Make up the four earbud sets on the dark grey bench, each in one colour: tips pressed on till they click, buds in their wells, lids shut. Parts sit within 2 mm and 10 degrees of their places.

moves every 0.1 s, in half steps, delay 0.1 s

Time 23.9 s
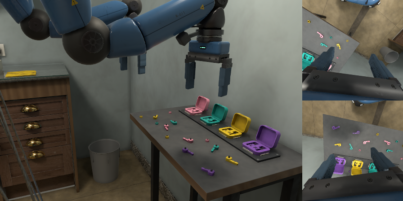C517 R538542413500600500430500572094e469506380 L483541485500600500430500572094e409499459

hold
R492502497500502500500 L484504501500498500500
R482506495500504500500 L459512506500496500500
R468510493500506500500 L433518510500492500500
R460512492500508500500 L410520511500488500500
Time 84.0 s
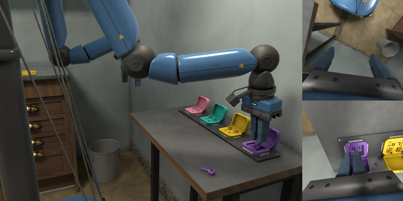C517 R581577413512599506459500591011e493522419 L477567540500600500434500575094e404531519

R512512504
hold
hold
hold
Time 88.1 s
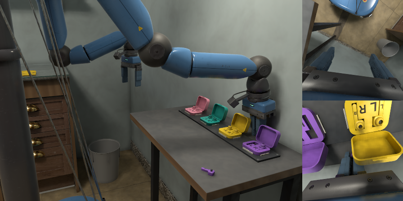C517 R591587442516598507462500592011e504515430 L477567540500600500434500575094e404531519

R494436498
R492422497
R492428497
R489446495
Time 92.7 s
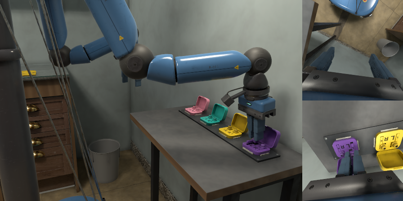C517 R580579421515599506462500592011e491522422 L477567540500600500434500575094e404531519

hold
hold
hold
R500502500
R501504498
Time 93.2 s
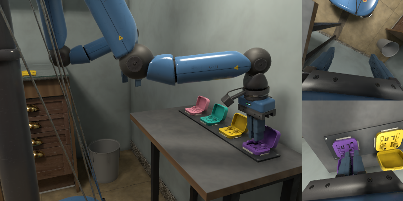C517 R580579421516599506462500593011e491522422 L477567540500600500434500575094e404531519

R501506498
R500510500
R497510501
R498506499500500500510
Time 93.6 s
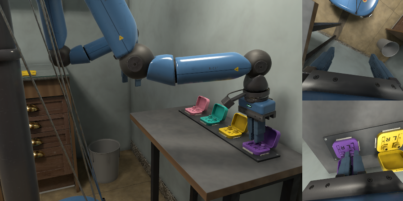C517 R580581421516599506462500593011e491522422 L477567540500600500434500575094e404531519

R500502500500500500508
hold
hold
R500494500
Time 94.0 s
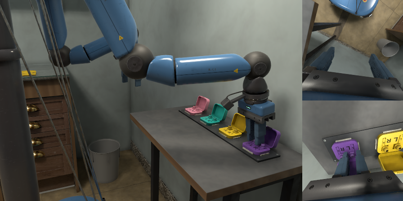C517 R580582421516599506462500593019e491522422 L477567540500600500434500575094e404531519

R500470500
R498444503500500500540
R492432519499500502540
R487438537498498503540
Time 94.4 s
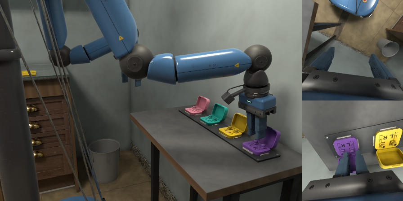C517 R580576421516599506462500593019e491522422 L477567540500600500434500575094e404531519

R484462547499498504540
R484488545499500504540
R489500526499500502540
R497500508500500500540
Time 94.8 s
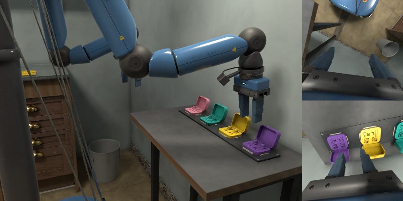C517 R577567430513599505462500592048e491523425 L477567540500600500434500575094e404531519

R500500500500500500531
R501500498
hold
hold
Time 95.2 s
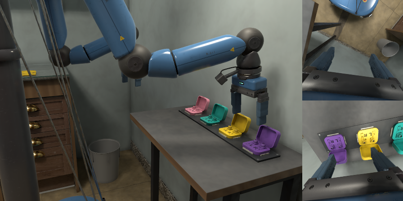C517 R577567431513599505462500592094e490523425 L477567540500600500434500575094e404531519

hold
R531500514
R562500526
R566500528
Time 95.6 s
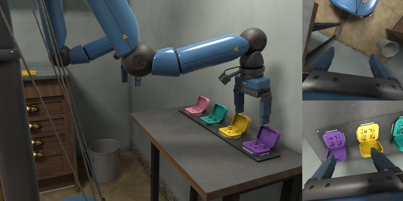C517 R581567433513599505462500592094e493522426 L477567540500600500434500575094e404531519

R555506526
R535528517
R511544505
R483528493
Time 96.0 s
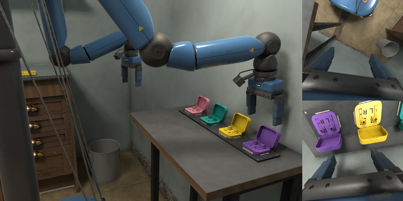C517 R592572437513599505462500592094e504515428 L477567540500600500434500575094e404531519

R465502483
R451490479
R445494477
R447506478
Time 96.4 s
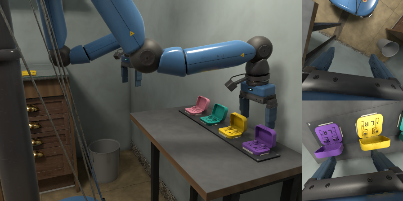C517 R585573434513599505462500592094e498519427 L477567540500600500434500575094e404531519

R455510484
R470488508
R486462539
R492464572
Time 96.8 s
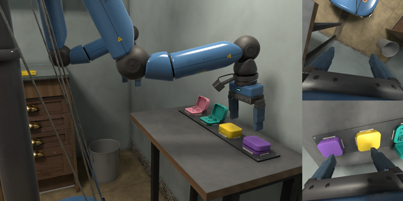C517 R575571434513599505462500592094e489524426 L477567540500600500434500575094e404531519

R489480597
R485492606
R486496609502500501500
R487498607
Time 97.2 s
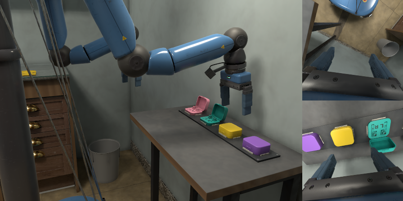C517 R573567454513599505462501592094e489523432 L477567540500600500434500575094e404531519

R486498605
R485500606
R486500605
R489500590
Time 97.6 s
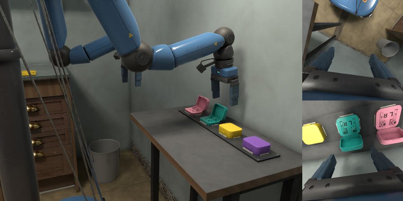C517 R570567478513599505462500592094e491521441 L477567540500600500434500575094e404531519

R492506568
R497528537
R500544510
R486530493
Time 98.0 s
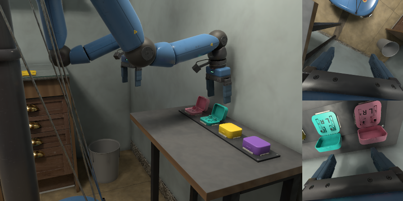C517 R569571490513599505462500592094e493518447 L477567541500600500434500575094e404531519

R467502485
R451490479
R445494477
R447504478
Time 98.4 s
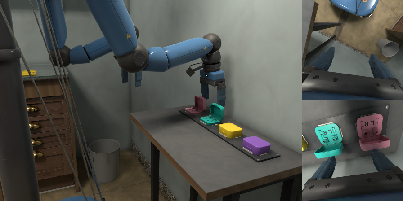C517 R562573487513599506462500592094e487522444 L477567540500600500434500575094e404531519

R450512478
R445498474501500498500
R433474471502500497500
R414460463502500494500
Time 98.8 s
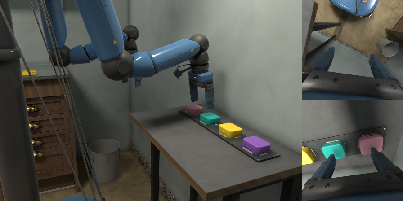C517 R549572482514599506462500592094e475527438 L477567540500600500434500575094e404531519

R400456458502500494500
R399460457503500492500
R411468460503500492500
R445482477
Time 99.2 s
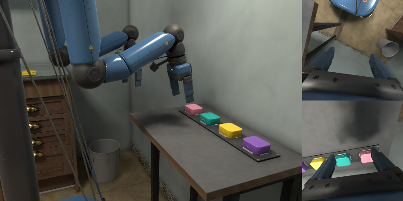C517 R528563473520598508462500592094e457531427 L477567540500600500434500575094e404531519

R483496493
R500502500
hold
hold
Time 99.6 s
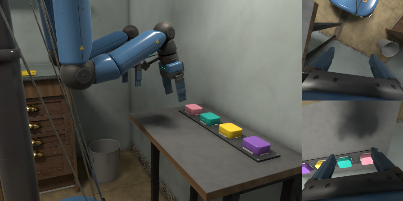C517 R524562471521597508462500592094e450531423 L477567540500600500434500575094e404531519

hold
hold
hold
hold
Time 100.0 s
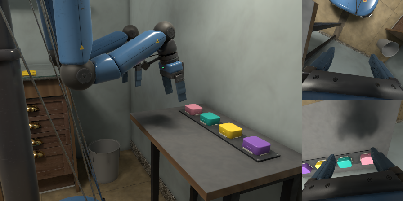C517 R524562471521597508462500592094e450531423 L477567540500600500434500575094e404531519

hold
hold
hold
hold
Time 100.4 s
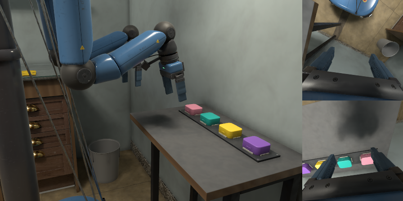C517 R524562471521597508462500592094e450531423 L477567540500600500434500575094e404531519

hold
hold
hold
hold
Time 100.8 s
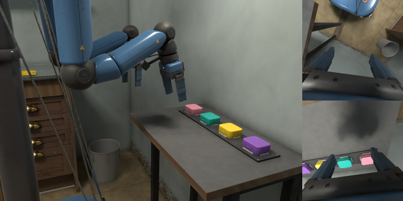C517 R524562471521597508462500592094e450531423 L477567540500600500434500575094e404531519

hold
hold
hold
hold
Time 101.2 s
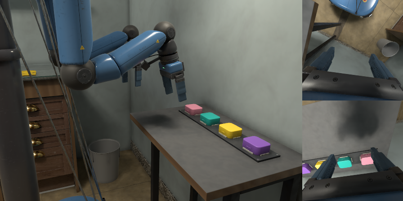C517 R524562471521597508462500592094e450531423 L477567540500600500434500575094e404531519

done
